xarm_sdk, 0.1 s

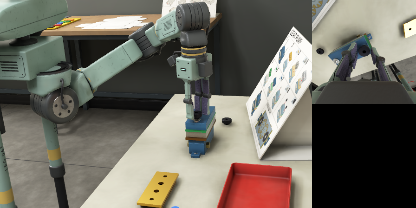R 649 8 985, 0 0 -100, -45 -89 0, 36. Base. Camera 920 -1076 1406, -31 89 -34, 95 31 -7
arm.set_servo_cartesian([648.8, 7.7, 985.0, 179.9, 0.0, -26.8])
arm.set_gripper_position(255)
base.move(0.0, 0.0, 0.0)

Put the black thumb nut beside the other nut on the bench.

arm.set_servo_cartesian([649.1, 7.3, 984.5, 179.9, 0.1, -29.8])
base.move(-0.1, 0.0, 0.0)
